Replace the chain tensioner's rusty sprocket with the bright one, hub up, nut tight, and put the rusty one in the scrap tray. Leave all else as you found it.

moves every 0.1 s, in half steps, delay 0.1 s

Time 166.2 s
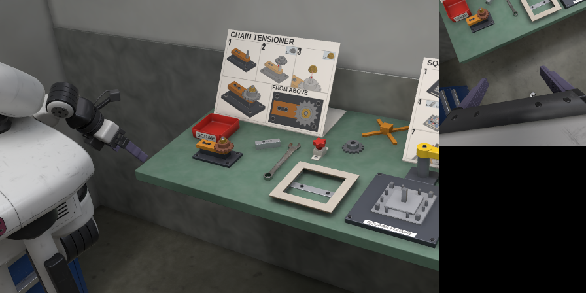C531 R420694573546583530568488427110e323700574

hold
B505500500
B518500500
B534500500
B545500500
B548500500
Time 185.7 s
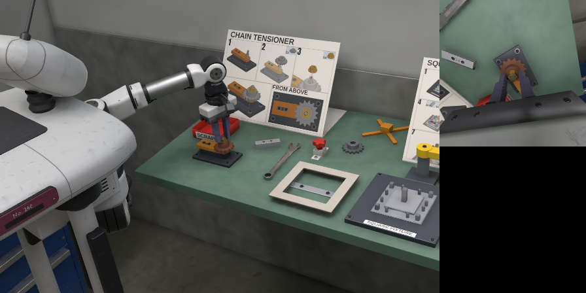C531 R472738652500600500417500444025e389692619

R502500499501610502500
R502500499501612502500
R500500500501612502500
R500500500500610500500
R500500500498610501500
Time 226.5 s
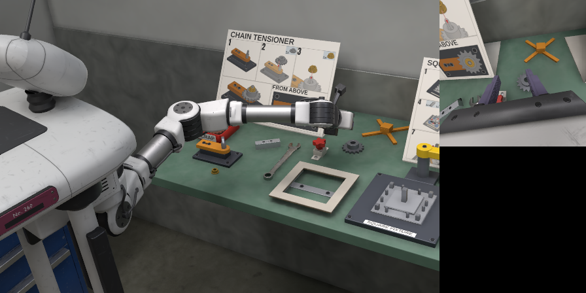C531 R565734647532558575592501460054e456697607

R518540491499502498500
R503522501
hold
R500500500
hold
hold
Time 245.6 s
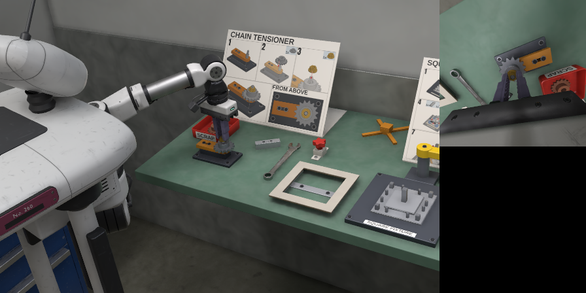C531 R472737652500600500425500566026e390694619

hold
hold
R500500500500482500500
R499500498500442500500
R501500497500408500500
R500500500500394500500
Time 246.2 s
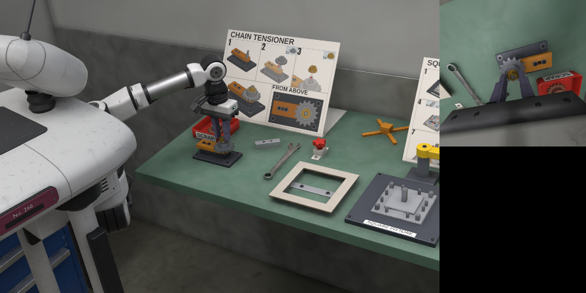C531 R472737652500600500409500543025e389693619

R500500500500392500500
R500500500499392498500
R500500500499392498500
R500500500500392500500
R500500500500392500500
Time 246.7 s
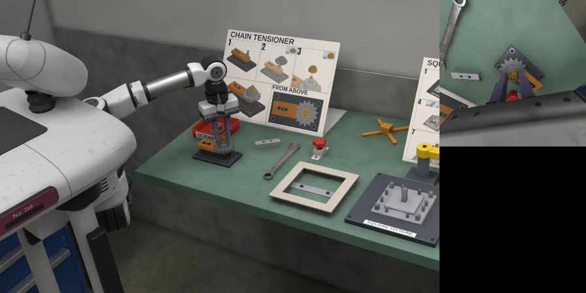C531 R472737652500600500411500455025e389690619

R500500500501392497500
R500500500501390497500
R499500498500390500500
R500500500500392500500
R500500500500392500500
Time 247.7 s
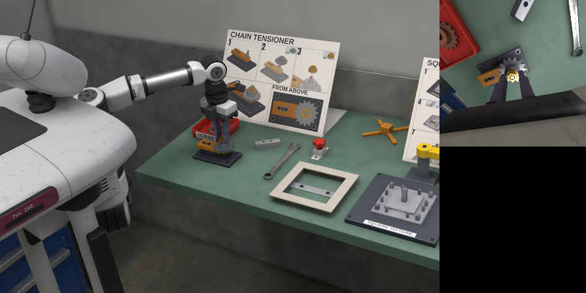C531 R472737652500600499585500447025e390681616

R500500500500392500500
R500500500500392500500
R500500500502392499500e500486496
R500500500502392499500e496508502
R500500500499392498500
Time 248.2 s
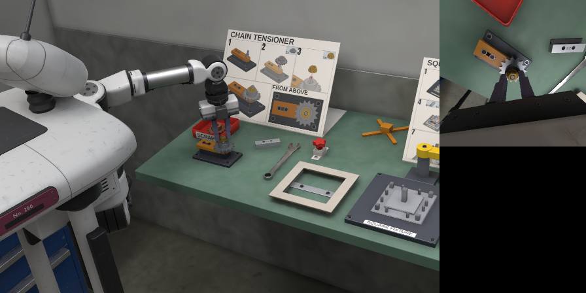C531 R472737652500600500590500543025e390677615

R500500500499392498500
R500498500500392500500e500500500
R500500500500408500500e500512504
R501502502500450500500
R500500500500484500500
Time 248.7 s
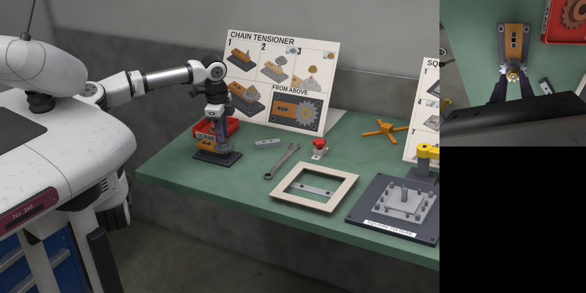C531 R473737652500600500522500598025e390677615

hold
hold
R500500500500502500475
hold
hold
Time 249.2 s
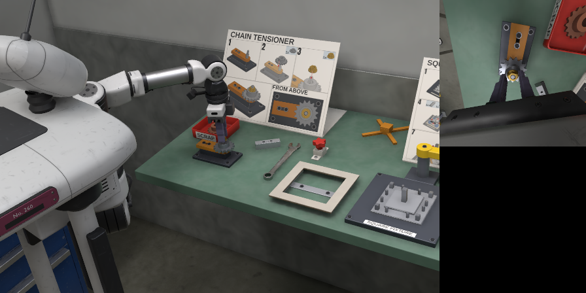C531 R473737652500600500520500598025e390677615

hold
hold
hold
hold
hold
R499502498500516500500
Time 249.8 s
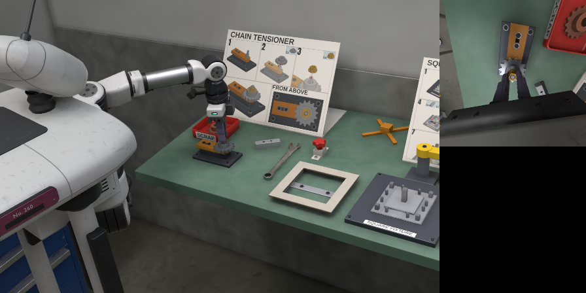C531 R473737652500600500520500598016e390677615

R499502498500558500500
R499502498499592503500
R500502500501606502500
R500502500500610500500
R500500500500610500500
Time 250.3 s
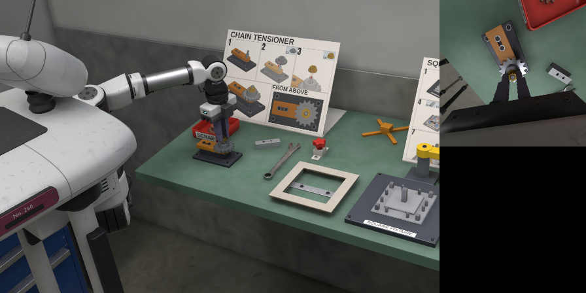C531 R473737652500600500583500556016e389681617

R500500500500610500500
R500500500500610500500
R500500500501608502500
R502500499501608502500
R502500499501608502500
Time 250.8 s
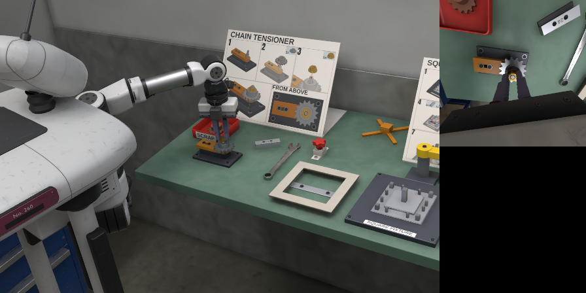C531 R472737652500600500591500460016e389686618

R502500499499608503500e503522505
R502500499498610501500
R502500499500610500500
R502500499500608500500
R502500499500608500500
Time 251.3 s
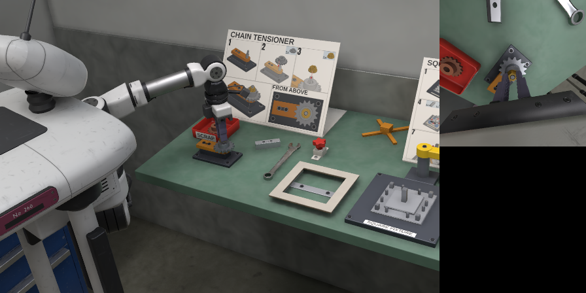C531 R472737652500600500515500401016e389691619

R502500499500608500500
R502500499499608503500
R504500498501610502500
R504500498500610500500
R504500498498608501500
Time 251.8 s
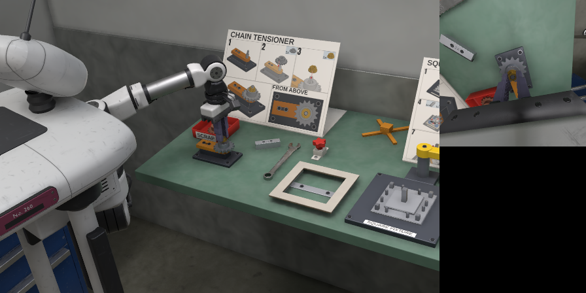C531 R472737652500600500431500428016e389693619

R501500497500608500500
R501500497500610500500
R501500497499610503500
R501500497499608503500e502490499
R501500497499608503500e498482496
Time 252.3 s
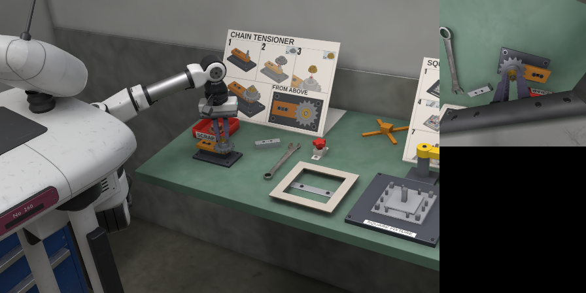C531 R472737652500600500404500529016e389694620

R501500497501592502500
R501500497501552502500
hold
hold
R499500498498500501510
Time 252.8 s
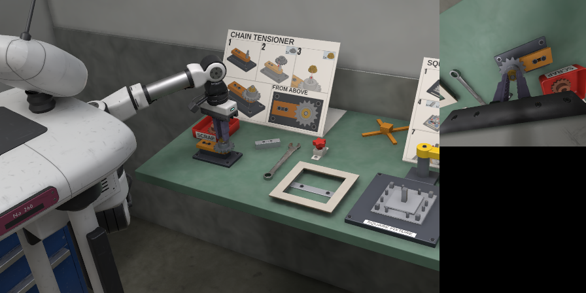C531 R472737652500600500426500567016e389694619

R499500498498500501509
hold
R501500497501498502500
R499500498501496502500
R500500500500464500500
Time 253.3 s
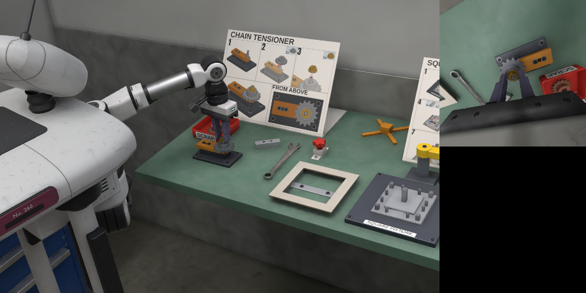C531 R472737652500600500425500566025e390693619

R500500500499420498500
R500500500499396498500
R500500500500392500500
R500500500500392500500
R500500500500392500500
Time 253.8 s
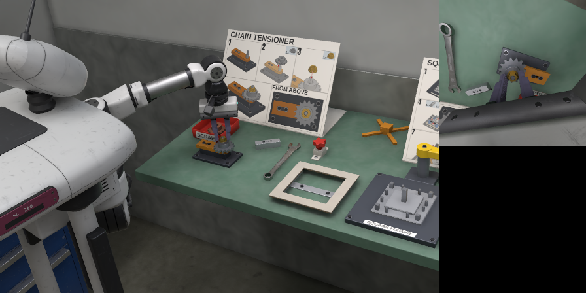C531 R472737652500600500401500484025e389690619

R500500500500392500500
R500500500501392497500
R500500500501392497500
R500500500500392500500
R500500500500392500500
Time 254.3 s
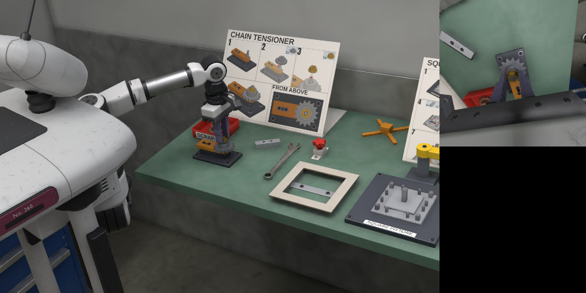C531 R472737652500600500451500413025e389687618

R500500500499392498500
R498500501499392498500
R500500500500392500500
R500500500500392500500
R500500500502392499500
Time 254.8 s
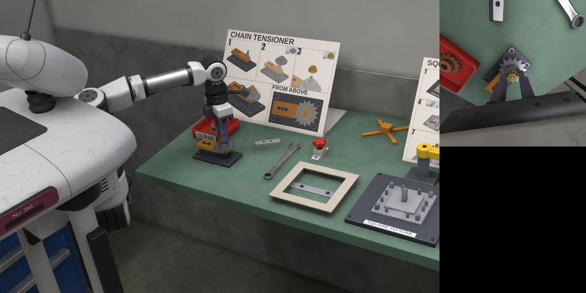C531 R473737652500600499556500417025e390682617

R500500500502392499500
R500500500500392500500
R500500500499392498500
R500500500500392500500e502486495
R500500500500392500500e499508503
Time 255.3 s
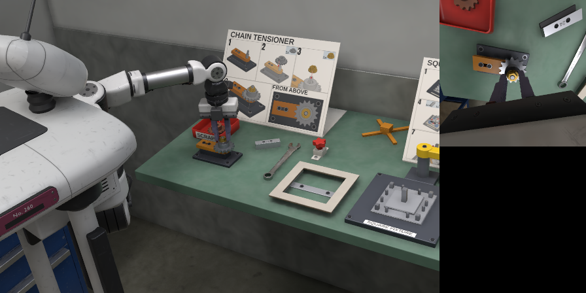C531 R472737652500600500600500493025e390677615

R500500500500392500500
R500500500500390500500e499494498
R500498500502392499500e499508503
R500500500502392499500
R500502500500394500500
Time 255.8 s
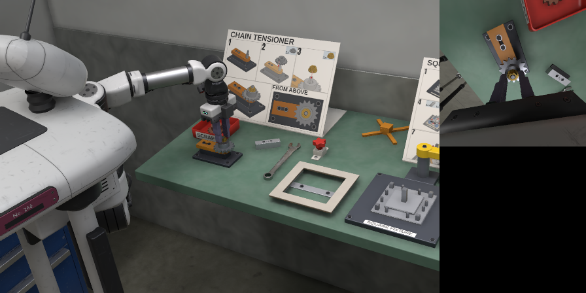C531 R472737652500600500550500586025e390677615

R500500500500428500500
R500498500500470500500
hold
hold
R500500500500502500475
hold
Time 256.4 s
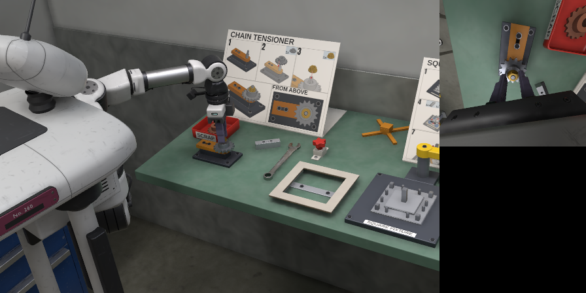C531 R473737652500600500520500598025e390675615

hold
hold
R499500498500502500500
R499500498500536500500e496516506
R501500497498578501500
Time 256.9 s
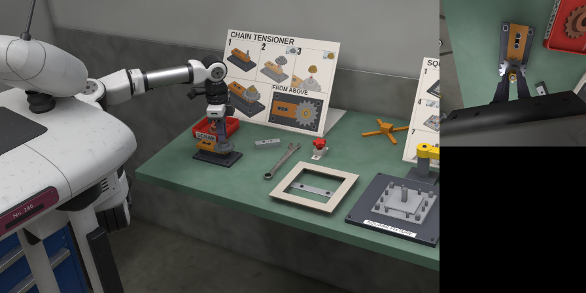C531 R473737652500600500524500597016e390676615

R501500497498602501500
R502500499500610500500
R500500500500610500500
R501500497498610501500
R501500497498610501500
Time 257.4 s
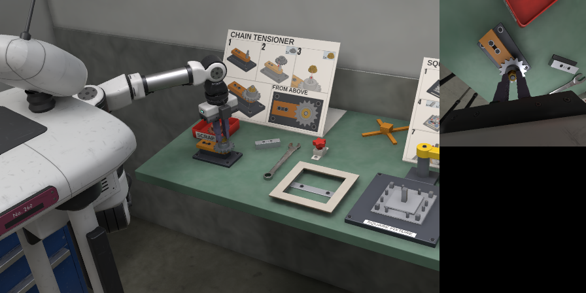C531 R472737652500600500588500547016e389681616

R501500497500608500500
R502500499500608500500
R502500499499610503500
R502500499501610502500
R502500499500608500500
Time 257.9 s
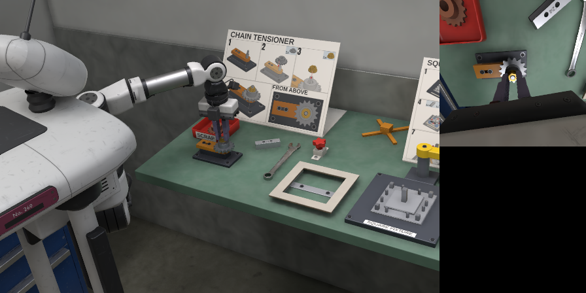C531 R472737652500600500587500450016e389686618

R502500499500608500500
R502500499500608500500
R502500499501608502500
R502500499501608502500
R502500499500608500500
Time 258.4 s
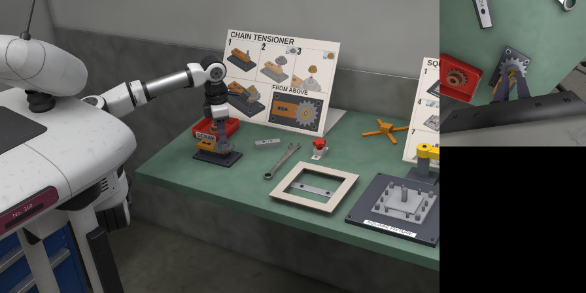C531 R472737652500600500505500400016e389689619

R502500499498608501500
R501500497499610503500
R501500497500610500500
R501500497500608500500
R501500497498608501500
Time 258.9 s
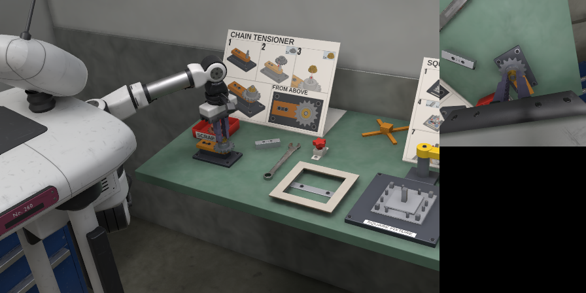C531 R472738652500600500418500443016e389692619

R501500497498608501500
R501500497501608502500
R501500497501608502500e504516503
R501500497499606503500
R501500497498572501500
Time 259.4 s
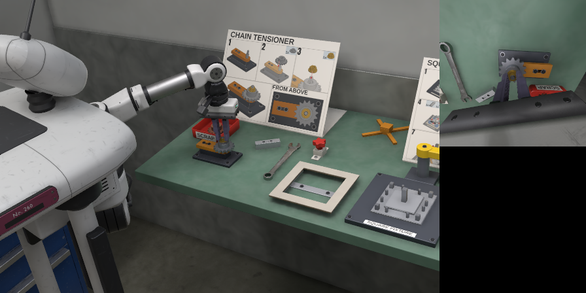C531 R472738652500600500412500547016e390696620

R501500497500530500500
hold
hold
R501500497498500501510
R501500497498500501509
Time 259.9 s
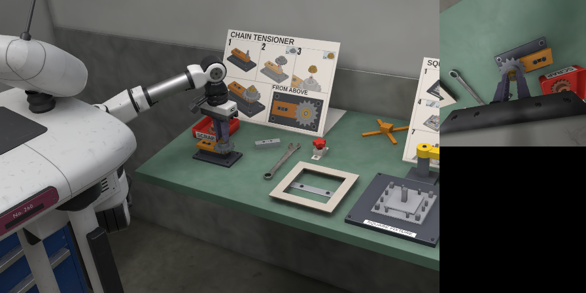C531 R472738652500600500425500566016e390697620

hold
hold
R500500500
hold
R500500500500496500500
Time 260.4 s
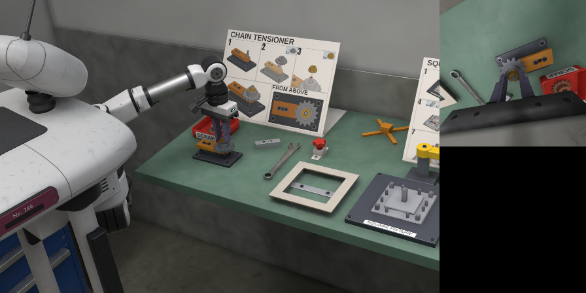C531 R472738652500600500425500566025e390697620

R500500500500462500500
R500500500502420499500
R500500500502398499500
R500500500499394498500
R500500500499392498500
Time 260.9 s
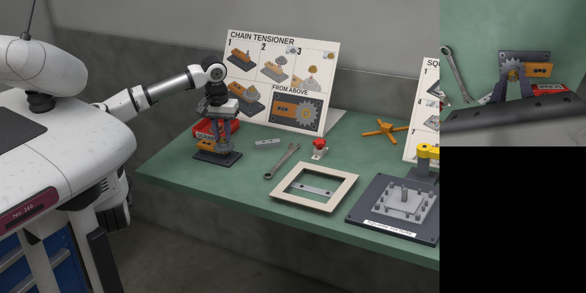C531 R472738652500600500403500524025e390695620

R500500500499392498500
R500498500500392500500
R500500500500392500500
R500500500500392500500
R500500500499392498500e497498499
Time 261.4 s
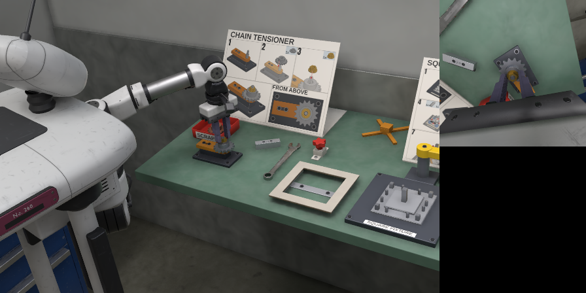C531 R472738652500600500435499424025e390692619

R500500500501392497500
R500500500502392499500
R500500500500392500500
R500500500500390500500
R500500500499390498500
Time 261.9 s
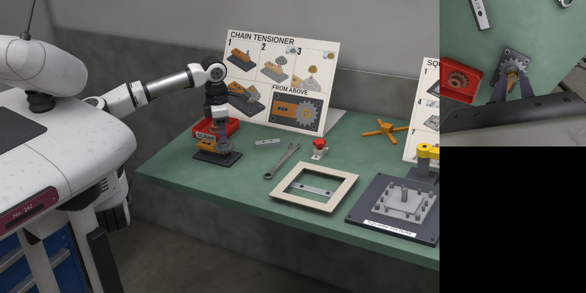C531 R472738652500600500520500402025e389690619

R500500500499392498500
R500500500500392500500
R500500500500392500500
R500500500502392499500
R498500501500392500500
